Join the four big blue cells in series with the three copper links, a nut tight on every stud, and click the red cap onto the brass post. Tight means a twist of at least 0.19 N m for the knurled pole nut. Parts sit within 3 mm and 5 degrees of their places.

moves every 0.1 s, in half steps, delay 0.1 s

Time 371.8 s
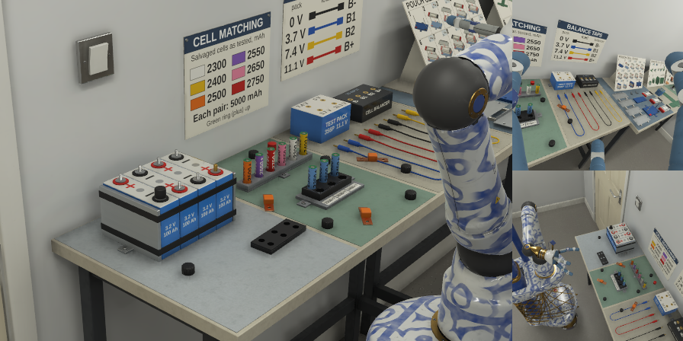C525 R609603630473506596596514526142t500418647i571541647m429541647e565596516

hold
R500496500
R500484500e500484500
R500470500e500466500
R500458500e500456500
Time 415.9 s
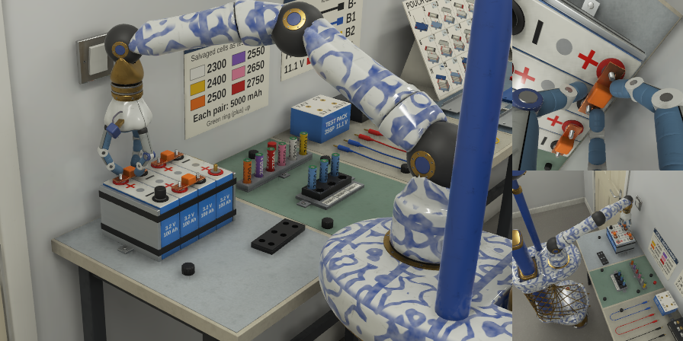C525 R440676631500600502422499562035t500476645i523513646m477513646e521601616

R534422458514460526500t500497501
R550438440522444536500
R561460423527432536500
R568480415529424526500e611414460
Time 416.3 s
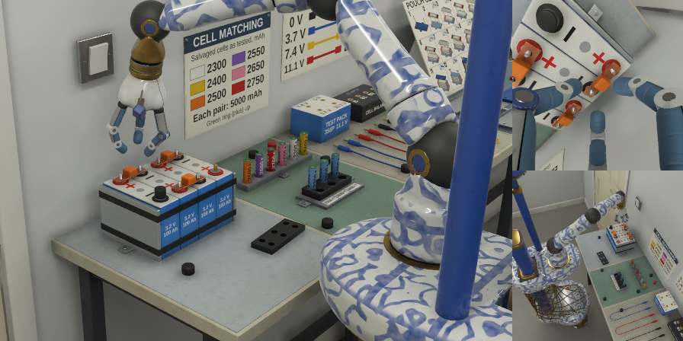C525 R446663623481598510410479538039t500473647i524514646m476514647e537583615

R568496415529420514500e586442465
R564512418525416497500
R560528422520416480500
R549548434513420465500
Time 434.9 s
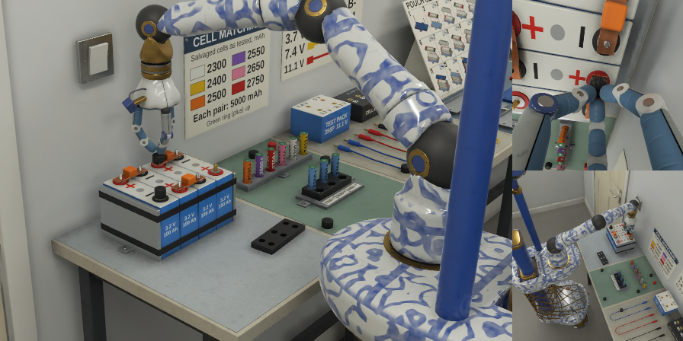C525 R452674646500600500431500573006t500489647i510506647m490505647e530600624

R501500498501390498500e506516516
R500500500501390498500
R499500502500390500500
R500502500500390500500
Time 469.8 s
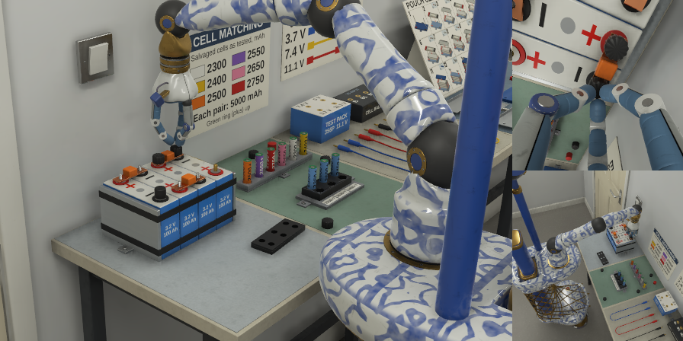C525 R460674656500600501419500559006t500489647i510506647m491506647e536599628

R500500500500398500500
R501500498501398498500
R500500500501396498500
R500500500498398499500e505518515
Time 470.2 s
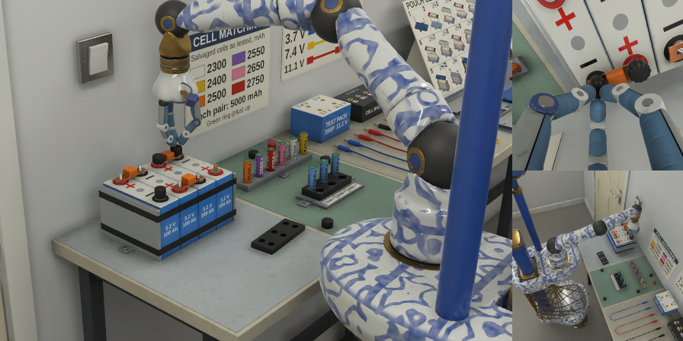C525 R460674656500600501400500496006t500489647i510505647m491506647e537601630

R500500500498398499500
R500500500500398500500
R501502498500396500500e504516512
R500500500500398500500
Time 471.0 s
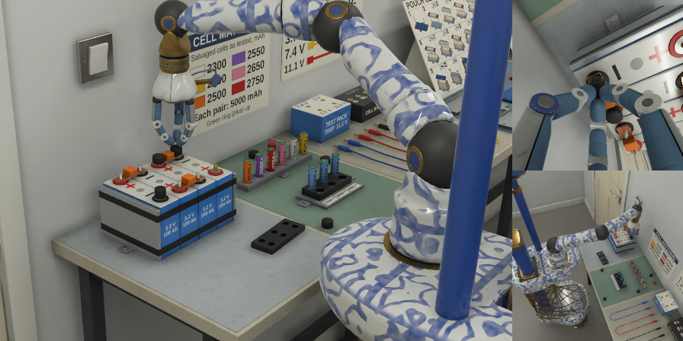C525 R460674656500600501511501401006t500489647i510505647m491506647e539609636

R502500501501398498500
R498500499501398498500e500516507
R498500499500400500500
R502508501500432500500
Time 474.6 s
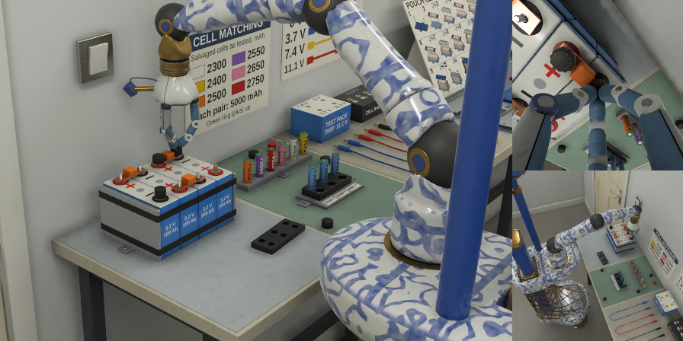C525 R460675656500600501537499593004t500490646i509505647m491504646e532595623

R500490500500468500500i502503501m497501501
R501494498500426500500t500500499i500500499m501502500
R501498498500404500500t500502499i499498499m503502500e511510516
R500500500500398500500t500502499m503501499
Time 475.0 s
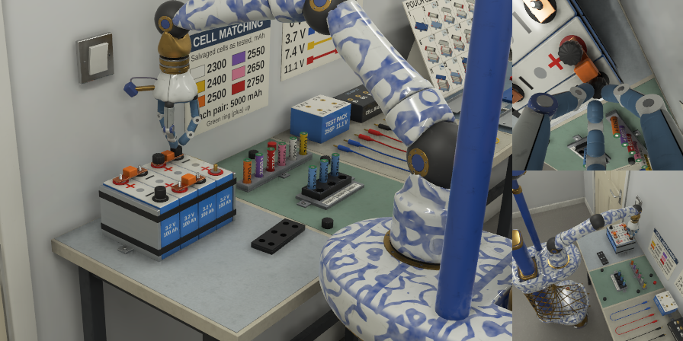C525 R460674656500600500502500600009t500487648i510507647m488505647e534596624

R500500500500396500500t500502499
R500500500501398498500
R500500500501398498500e506516516
R500500500500398500500
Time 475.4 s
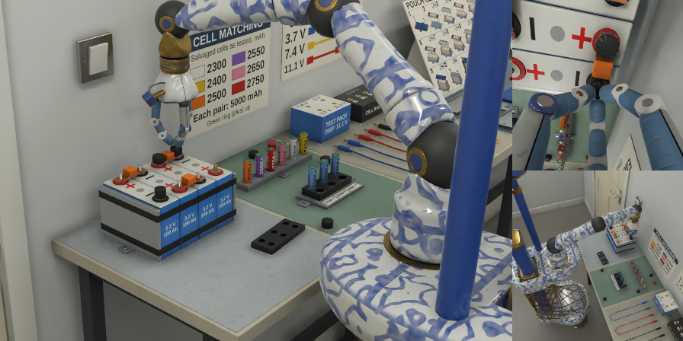C525 R460674656500600501439499580005t500489647i509505647m491505647e535598627

R502500501498398499500
R500500500500398500500
R500500500500398500500e506516516
R500500500501398498500
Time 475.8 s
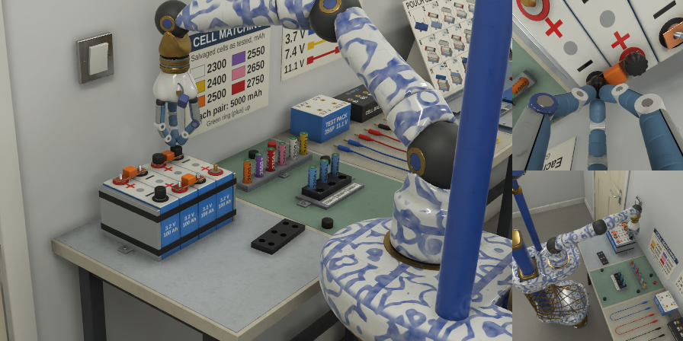C525 R460674656500600500400500506005t500489646i509505647m491505646e537602631

R500500500501396498500
R500500500500396500500
R500500500500398500500e506518513
R500500500500398500500
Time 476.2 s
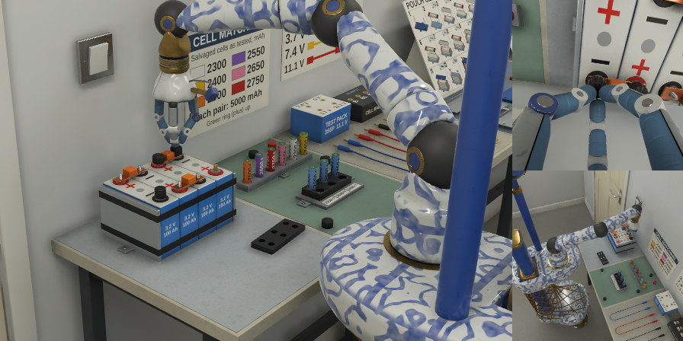C525 R460674656500600500425500434005t500489646i509505647m491505646e538605633

R500500500501398498500
R501500498501398498500
R501500498500398500500e504516512
R500500500500396500500
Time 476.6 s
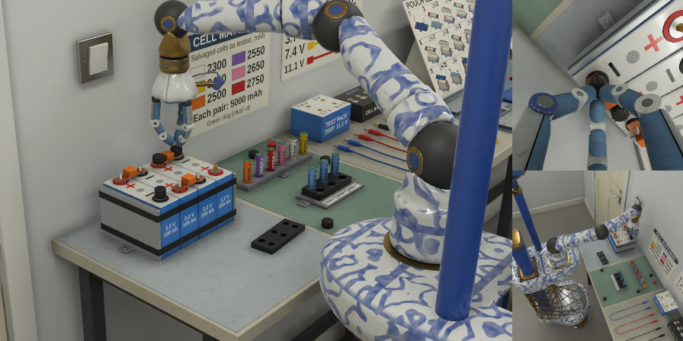C525 R460674656500600500492500400005t500489646i509505647m491505646e539608635

R500500500500396500500
R500500500500398500500
R500500500500398500500e504518509
R502502501501400498500
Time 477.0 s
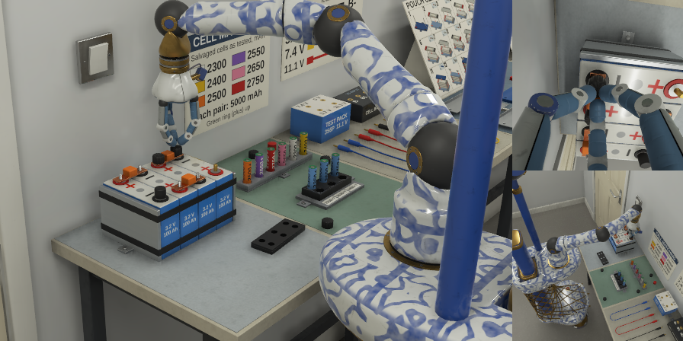C525 R460674656500600500556500417005t500489646i509505647m491505646e539610636

R500508500500432500500
R498518499500476500500
R500516500500530500500
R500512500500576500500e498496499
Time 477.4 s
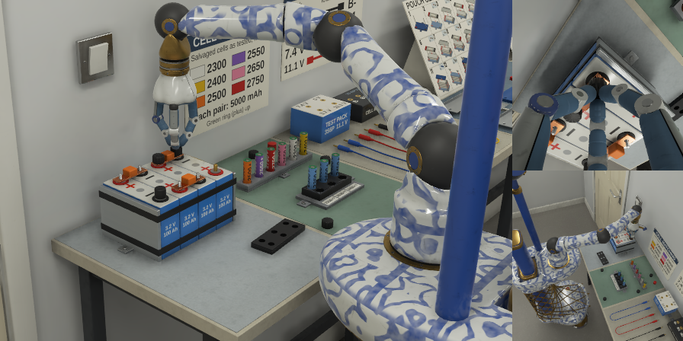C525 R460676656500600500587500451005t500490646i509505646m491505646e539612637

R499512502500598500500e501496498
R499512502500604500500e498494496
R500512500500606500500i501501501e499490494
R500510500500606500500t500499501m500501501e499490494
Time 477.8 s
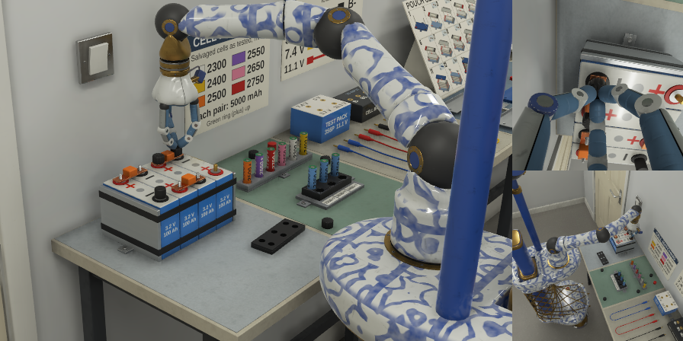C525 R460676656500600501543501410004t500490646i509505646m491505646e539610637

R502510501498606499500
R502512501498606499500
R502512501500604500500
R502512501500604500500
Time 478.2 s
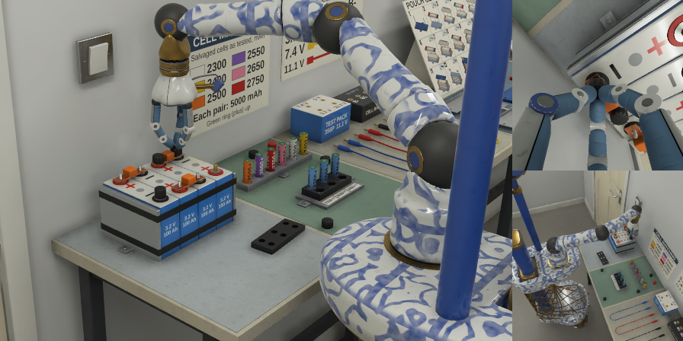C525 R460676656500600501468501405004t500490646i509505646m491505646e538607635

R502512501498606499500i502502501e498492492
R500512500498606499500m499501501e498494492
R501512498500606500500t500498501e495492492
R501510498500606500500m499500501
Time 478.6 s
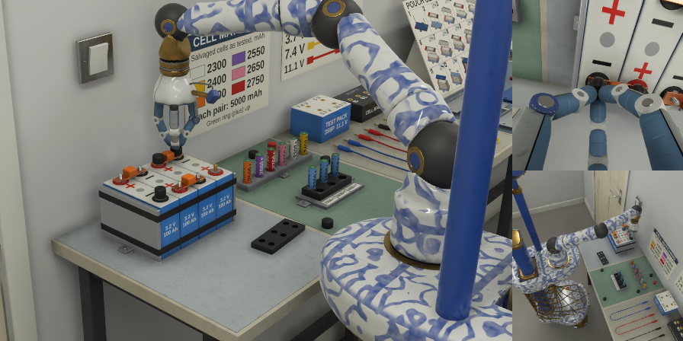C525 R460676656500600501411500454004t500490646i509505646m491506646e537604632

R501510498497604501500
R500510500497604501500t500497502i502502502
R501510498498606499500
R501510498500606500500t500496502e492490490
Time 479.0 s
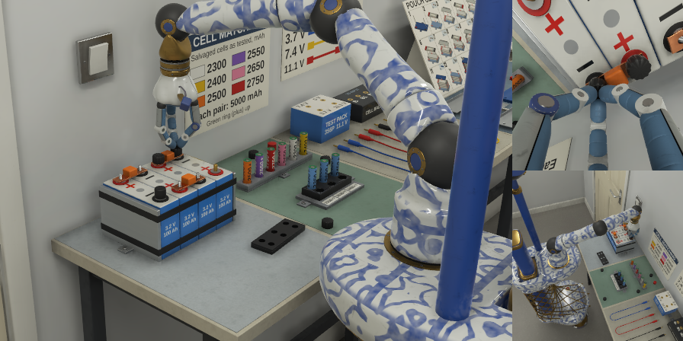C525 R460676656500600501407500538004t500491646i509505646m491506646e536600629

R500512500500606500500e496492491
R500512500499606502500m498499501e492492490
R498512499498606499500i503502502e491494487
R498512499498606499500t500495502
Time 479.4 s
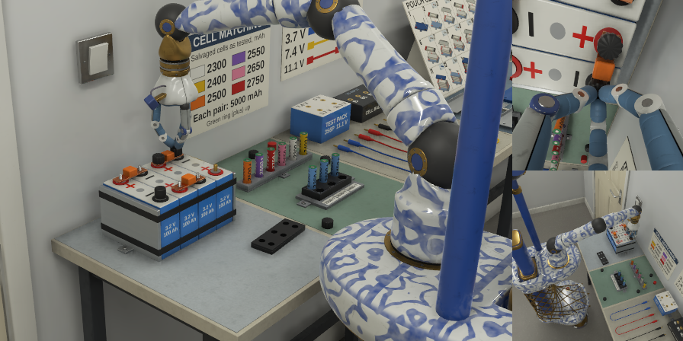C525 R460676656500600501452499587004t500490646i509505646m491506647e535598627

R498512499500604500500
R501512498500602500500
R499512497500570500500
R498512499500530500500t500495502
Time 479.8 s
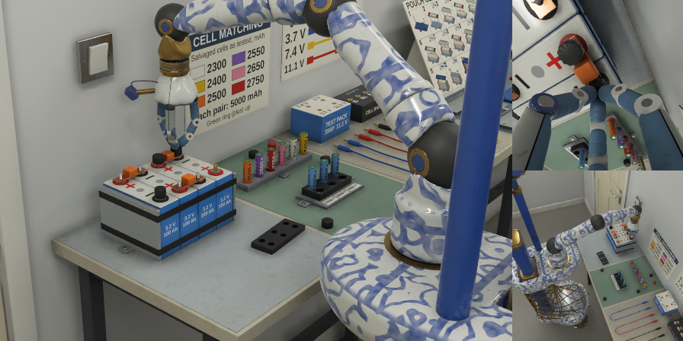C525 R460676656500600500532499595004t500490646i509505647m491506646e532596623

hold
Ri504503502
R498510499t500495502
R498502499m497499502
R498492499500500500500
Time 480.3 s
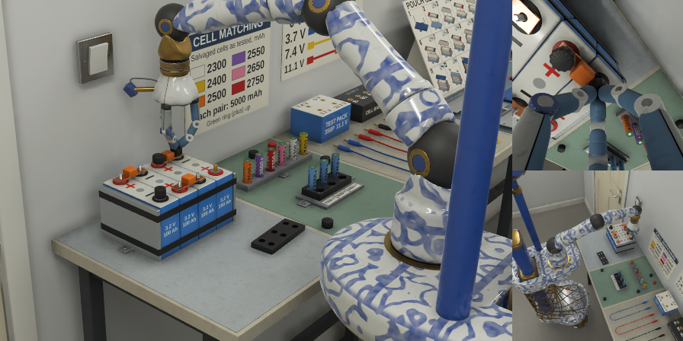C525 R460676656500600501537499593004t500490646i509505646m491506646e532596623

R500490500500468500500t500498501m497499501
R500492500500426500500t500503499i500500499m500500499e511508516
R500498500500404500500i498499499m502501499
R502500501500398500500t500503499i497498499m502501499
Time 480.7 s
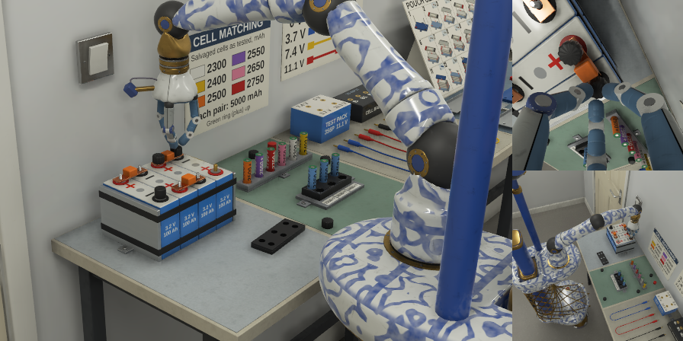C525 R460674656500600501512499599010t500486648i512507648m489505648e533596624

R501500498498398499500
R500500500500398500500
R499500502500398500500e508516517
R500500500501398498500
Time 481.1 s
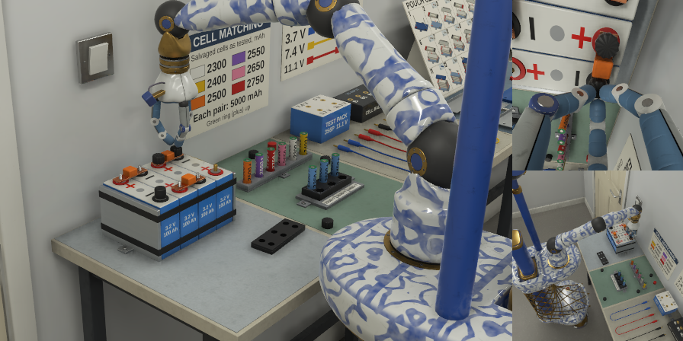C525 R460674656500600501432499573006t500489647i509505647m491506647e536599628

R500500500501398498500
R501502498500398500500
R500500500498396499500e507518514
R500500500500396500500
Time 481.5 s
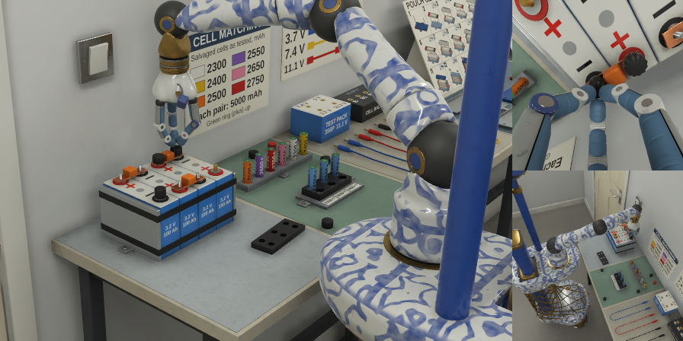C525 R460674656500600500400500506005t500489647i509505647m491506647e537602631

R500500500500398500500
R501500498501398498500e504516512
R500500500501398498500
R500500500500398500500
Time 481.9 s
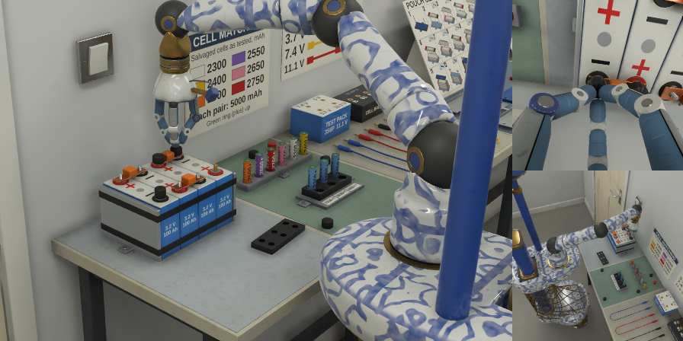C525 R460674656500600500425500434005t500489647i509505647m491506647e538605633

R500500500500398500500
R500500500500398500500e502518511
R500500500501398498500
R500500500501396498500
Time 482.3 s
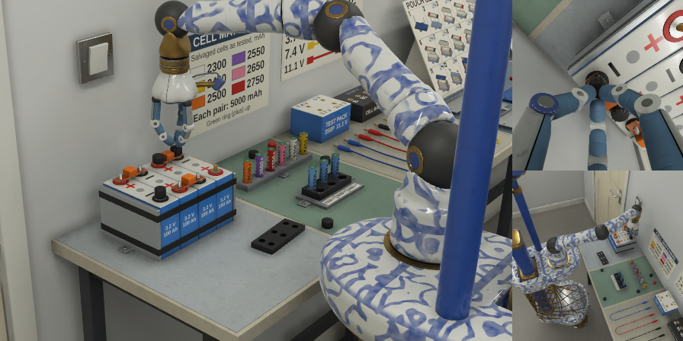C525 R460674656500600500491500400005t500489647i509505647m491506647e539608635

R501500498500396500500
R500500500500398500500e505516510
R500500500500398500500
R500502500500400500500
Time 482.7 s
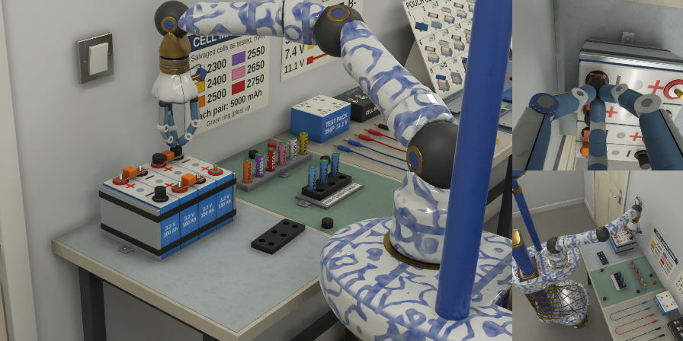C525 R460674656500600500556500417005t500489647i509505647m491506647e539610637

R500508500500432500500
R500518500
R500516500500528500500e501508503
R500512500500576500500e500502500
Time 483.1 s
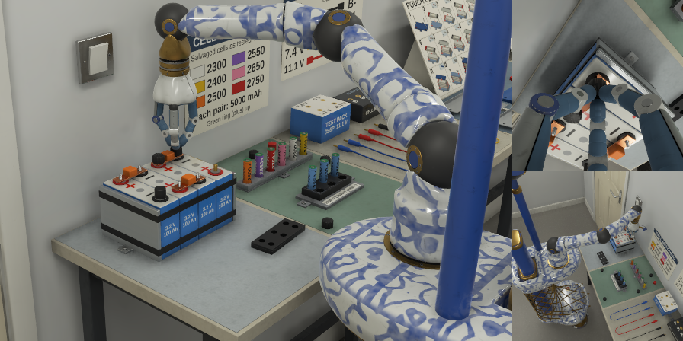C525 R460676656500600500589500453005t500489647i509505647m491505647e539612638

R500512500500600500500e499494497
R500512500500604500500e499490494
R500512500498604499500e497492493
R500512500498606499500t500501499i501501500e497492493
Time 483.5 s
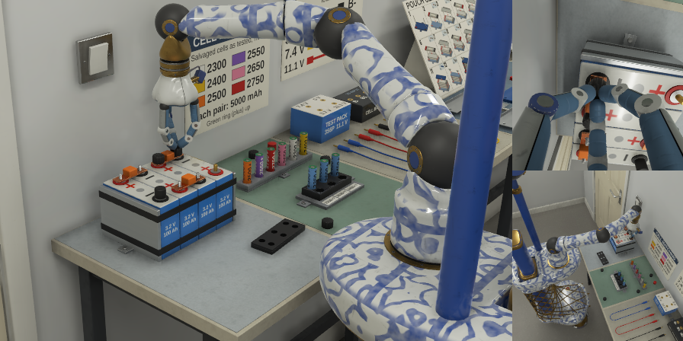C525 R460676656500600501543501410005t500488647i509505646m491505646e539610637

R499512502500606500500t500502499e497490493
R501510503500606500500i501502501e498488492
R502510501500606500500e498488492
R500510500500606500500t500502499i500502502e495490492
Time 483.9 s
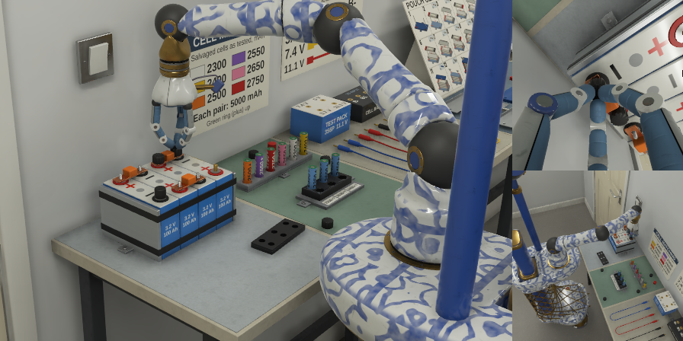C525 R460676656500600501459500409005t500488647i509504646m491506646e538607634

R500510500498606499500i501503502m499500502
R500510500498606499500t500503499
R500510500500604500500
R502512501500604500500t500503498m498500501
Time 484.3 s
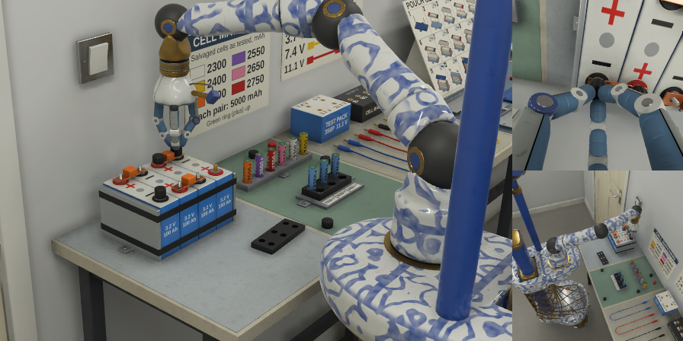C525 R460676656500600501407500463005t500489647i509504646m492506646e537603632

R500512500498606499500e494494491
R500512500498606499500m498499501e495494492
R500510500500606500500i502504502e495490490
R500510500500606500500
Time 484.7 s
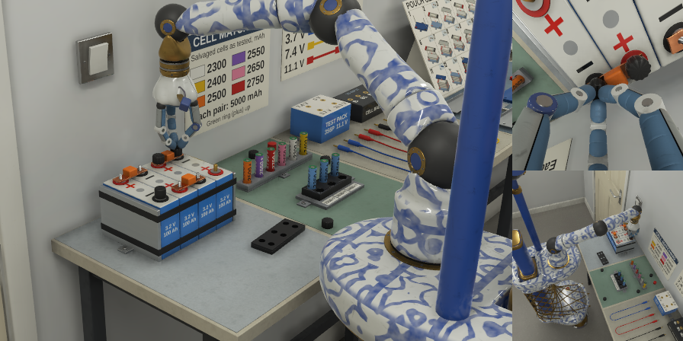C525 R460676656500600501404500529005t500489646i509505646m491506646e536601630

R500510500497606501500t500503499
R500512500497604501500
R500510500500604500500m497498502
R500510500500606500500t500499501e493492488
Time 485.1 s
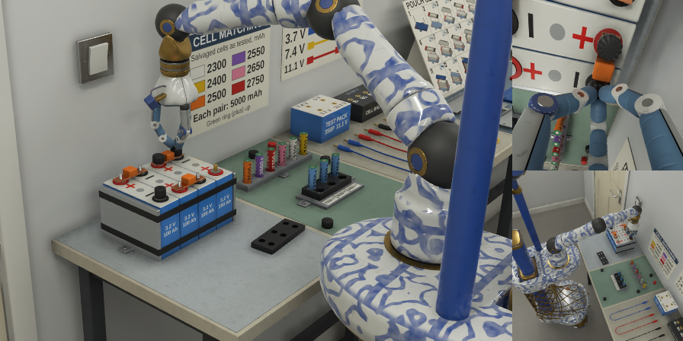C525 R460676656500600500452500587004t500491645i509505646m491506646e535598627

R500510500498606499500t500498501e492496490
R500512500498602499500e489496488
R498512499500572500500i502504502e494496491
hold
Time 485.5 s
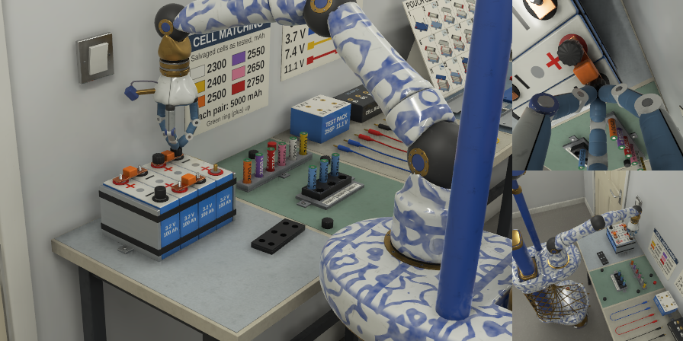C525 R460676656500600501532499595004t500490646i509505646m492505647e533596624

R500512500500508500500t500499501m496499502
Ri503504502
R500510500m495499502
R500502500t500498501
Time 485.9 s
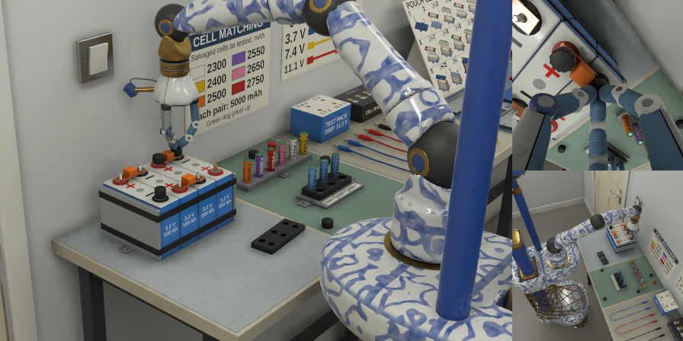C525 R460676656500600501538499593004t500490646i509505647m492505647e533596623

R500492500498500499500
R500490500500474500500
R500494500500440500500i500499500m500501500
R500498500500422500500t500501500i498497499m503501499
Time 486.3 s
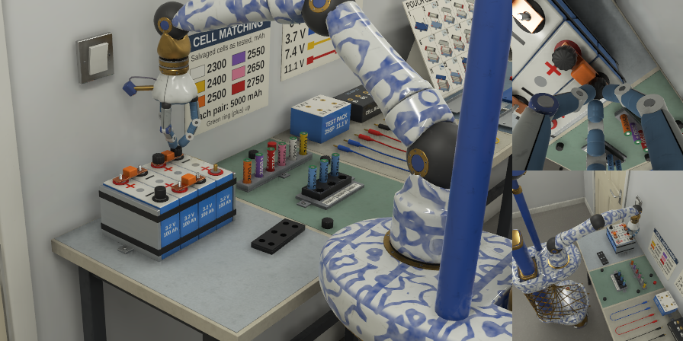C525 R460675656500600501524499597010t500489647i511509648m487504648e533596624

R500500500500416500500t500501499i498497498m503501498
R501500498500416500500
R500500500500416500500e508514517
R499500502500418500500
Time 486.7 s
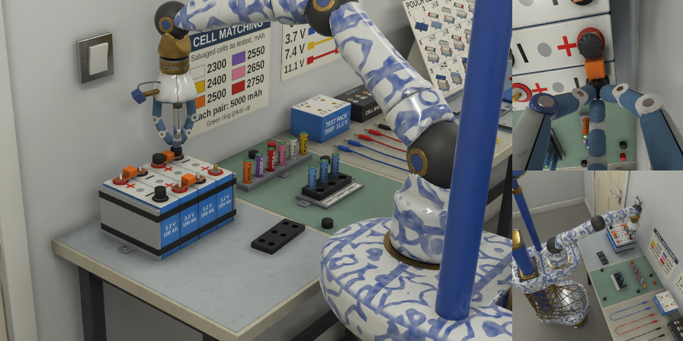C525 R460674656500600501470499595005t500490647i509506647m490505647e534597625

R500500500500420500500
R501508498501444498500
R500518500
R500516500500524500500
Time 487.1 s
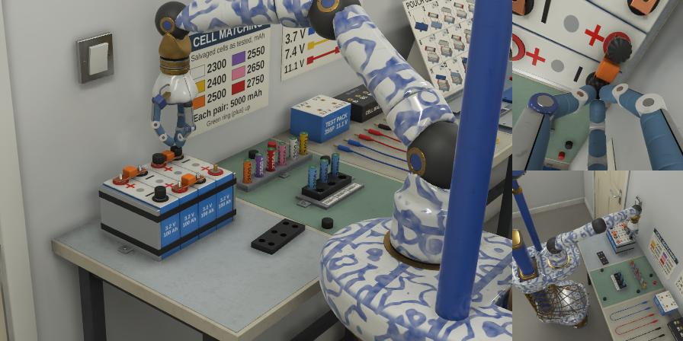C525 R460676656500600501424499565005t500490646i509506646m491505646e535600628

R500510500497562501500
R500510500498582499500i500501501m500500501e494498494
R500510500500586500500t500502499i499500500m501499500e494496494
R500510500500586500500t500505498i495498498m505497498e494494491
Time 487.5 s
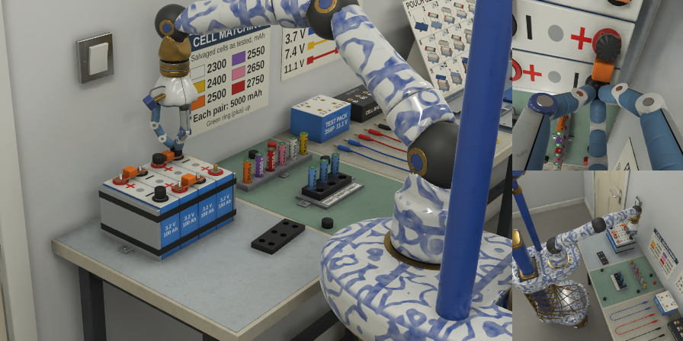C525 R460676656500600500452500588005t500489647i509504646m491506646e534599627

R500510500500586500500t500507497i493497496m507496496
R500508500500586500500m505496497
R501508503500584500500t500504498i496498498
R500506504500558500500m503498498
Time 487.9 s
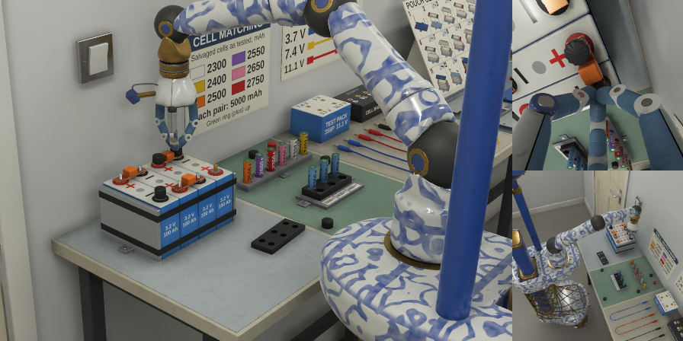C525 R460676656500600501513499599000t500491646i507503644m494504644e533597624

R500506504500526500500i497499499
hold
R501506503t500504498i496499498
hold
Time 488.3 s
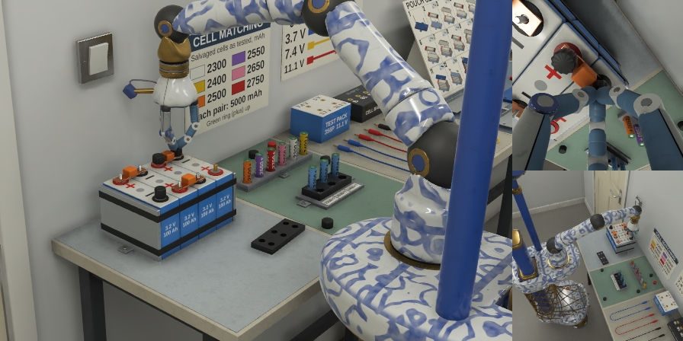C525 R460677656500600500538500593000t500491645i507503644m494503644e532596623

R501498503t500501499i499500499m501500499
R501488503500498500500t500494500i506504501m494504501
R501486503500464500500t500489501i511507502m489507502
R502492501500420500500t500489501i511507502m488507502e510508514
R500498500500398500500t500493501i508505502e511514519
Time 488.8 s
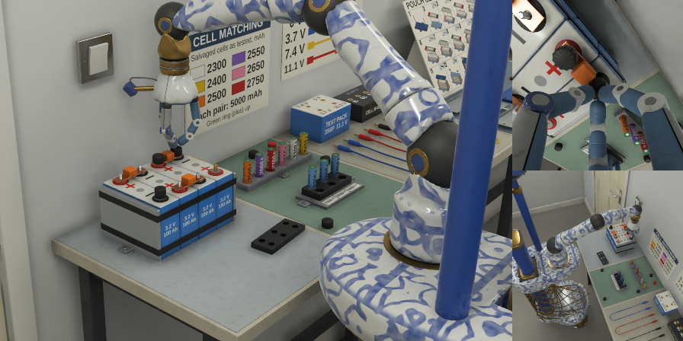C525 R460675656500600500527500596011t500485646i511506645m489507645e533596623

R500500500500392500500m496502501
R500500500500390500500
R500500500500390500500
R500500500500390500500e508516517
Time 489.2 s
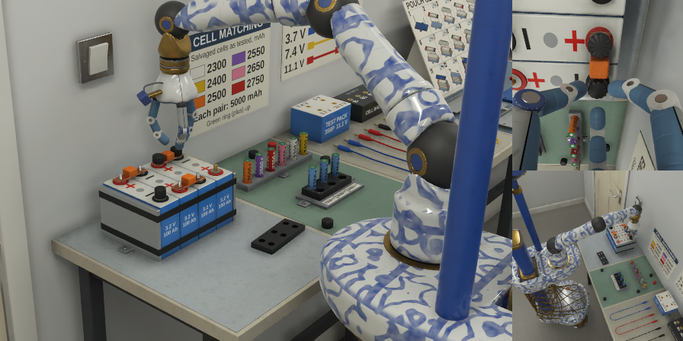C525 R460675656500600500450500587027t500478647i519511647m481511646e535598627

R500500500501390498500
R500500500501390498500
R501500498500390500500e508516517
R500500500500390500500
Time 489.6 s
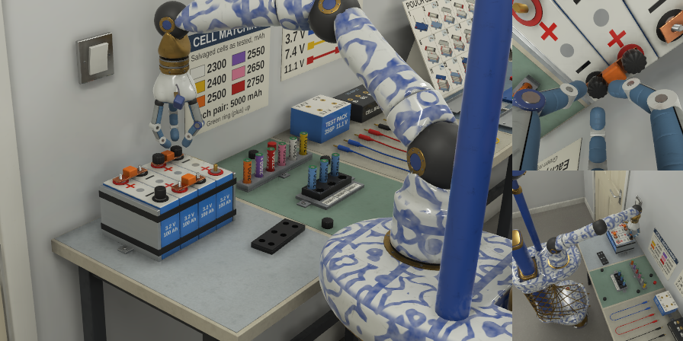C525 R460675656500600500403500522028t500478647i519511647m481511647e536601630

R502500501500390500500
R500500500500390500500
R500502500501394498500e503520514
R500510500501428498500
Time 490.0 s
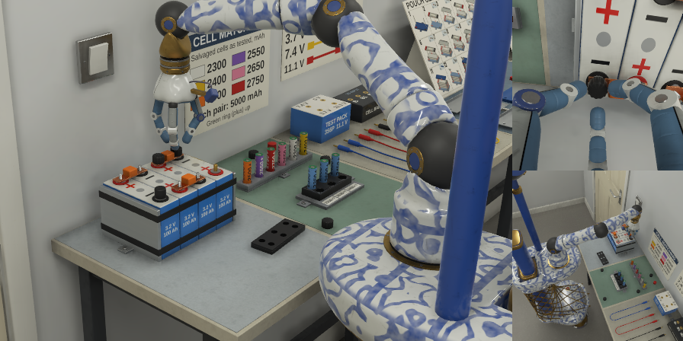C525 R460675656500600500418500443028t500478647i519511647m481511647e538604633

R500520500500470500500
R501516498
R500506500
hold
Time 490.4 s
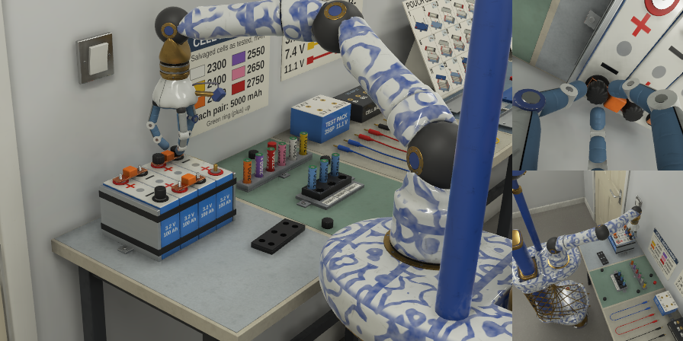C525 R460678656500600500440500420028t500478647i519511647m481511647e538607635

Rt500502500i498499500m501499500
Rt500507500i493496500m506496500
Rt500509500i492496500m508495500
Rt500506497i492496496m508496496
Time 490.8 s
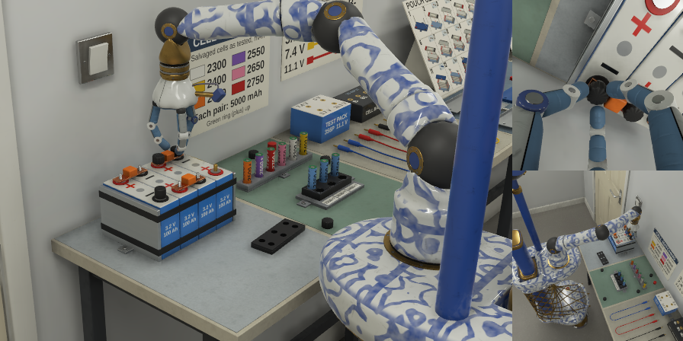C525 R460678656500600500440500420021t500482647i516509647m483509647e538607635

Rt500515491i481489487m518490488
Rt500523485i472483477m528484478
Rt500518490i478487484m522488485
Rt500511494i482490488m518490489
